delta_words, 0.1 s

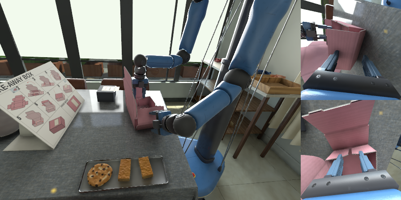R -46 406 783, -1 100 0, 95 1 31, 49. L 43 405 527, -40 53 74, 17 84 -51, 71. Base. Camera 489, 3 48 88, 100 -7 0

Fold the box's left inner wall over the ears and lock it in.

R right 1 down 6 tipaway 0 open 1 L left 10 up 3 away 25 tipaway 3 cw 1 tipleft 1 open 1 B500500500
